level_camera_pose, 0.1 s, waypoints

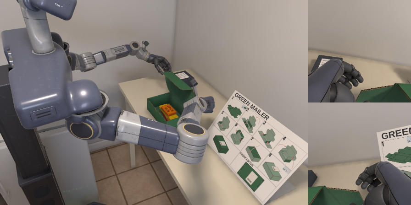R 237 681 943, -19 62 76, 97 1 24, 38, tips 15 20 124, 21 73 125, 4 73 125, -12 74 121, -28 76 109. L 80 684 1260, 48 61 -63, -80 0 -60, 39, tips 15 -20 124, 21 -74 125, 4 -73 125, -12 -74 121, -28 -76 109. Base. Camera 881, 1 59 81, 100 -2 0
R559670486481562576597501524038t500500500i500500500m500500500r500500500l500500500 L520671565548561437420500440039t500500500i500500500m500500500r500500500l500500500 B500500500

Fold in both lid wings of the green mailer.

R558673490482562577597500523039i500501500l500499500 L522673562548561437420500440039i499501500m499499499r500501500
